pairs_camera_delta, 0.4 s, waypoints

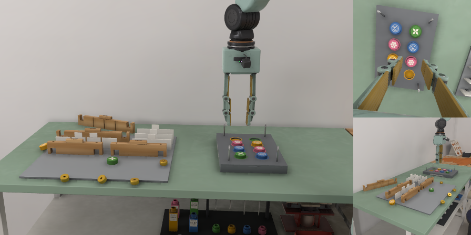R 214 0 1357, 1 96 29, -100 0 5, 54. Base. Camera 530, 0 -96 -29

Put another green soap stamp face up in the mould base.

position x=-142 y=+8 z=-30 rotation rx=-0.4 ry=-0.3 rz=+0.6 | base forward=+0 left=+0 turn_left=+0.0
